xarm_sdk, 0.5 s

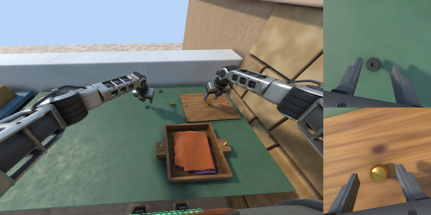R 607 -348 75, 21 1 -98, 2 -100 0, 58. L 618 58 62, 30 -9 -95, -28 -96 1, 46. Base. Head -4 48. Camera 119 -5 547, 67 -4 -74, -6 -100 0
right.set_servo_cartesian([607.0, -348.3, 75.0, -180.0, -12.1, 1.4])
right.set_gripper_position(451)
left.set_servo_cartesian([617.5, 57.6, 62.2, 179.7, -18.1, -16.1])
left.set_gripper_position(355)
base.move(0.0, 0.0, 0.0)
head.move(-3.6, 48.1)

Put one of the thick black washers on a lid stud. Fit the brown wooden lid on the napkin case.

right.set_servo_cartesian([604.0, -349.3, 42.3, -180.0, -12.1, 1.4])
left.set_servo_cartesian([618.1, 60.0, 29.0, 179.7, -18.1, -16.0])
base.move(-0.1, 0.0, 0.0)
head.move(-3.5, 48.1)
